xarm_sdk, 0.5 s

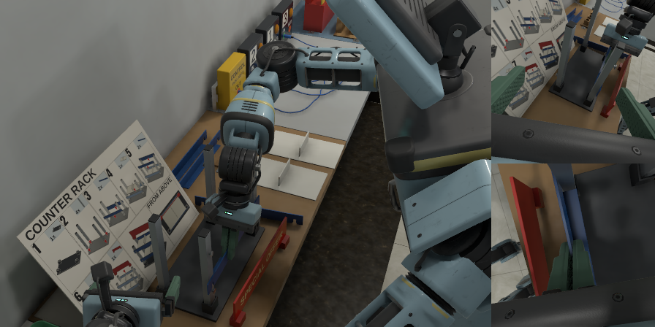R 439 41 106, 8 30 -95, 97 -25 0, 3. L 551 266 264, 5 -91 -40, -100 -5 -1, 110. Base. Camera 294 826 986, 10 -78 -62, -99 -13 -1
right.set_servo_cartesian([439.1, 41.0, 106.3, -179.8, -17.9, 75.2])
right.set_gripper_position(21)
left.set_servo_cartesian([550.7, 265.9, 264.1, -179.0, -66.2, -88.0])
left.set_gripper_position(850)
base.move(0.0, 0.0, 0.0)

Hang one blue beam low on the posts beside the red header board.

right.set_servo_cartesian([438.7, 40.8, 84.6, -180.0, -17.8, 75.3])
right.set_gripper_position(0)
left.set_servo_cartesian([550.8, 266.1, 264.0, -179.0, -66.2, -88.0])
base.move(-0.1, -0.1, 0.0)
